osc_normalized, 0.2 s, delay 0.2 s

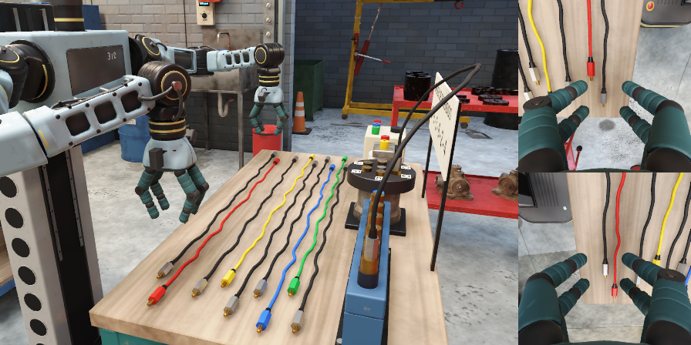R 408 -223 103, 0 0 -100, 100 0 0, 41, tips 19 -28 131, 19 28 131, -19 28 131, -19 -28 131. L 410 381 104, 1 0 -100, -100 0 -1, 40, tips 18 28 131, 19 -28 131, -19 -28 131, -19 28 131. Base. Camera 753 -823 417, -28 90 -34, 95 30 0

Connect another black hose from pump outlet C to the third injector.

[0.000, 0.000, -0.040, 0.000, 0.000, 0.000, 0.72, 0.000, 0.045, 0.000, 0.000, -0.044, 0.000, 0.000, -0.044, 0.000, 0.000, 0.044, 0.000, -0.001, 0.036, -0.069, 0.000, 0.000, 0.000, 0.62, 0.000, -0.007, -0.006, 0.000, 0.022, -0.009, 0.000, 0.024, -0.009, 0.000, -0.021, -0.009, 0.000, 0.000, 0.000]
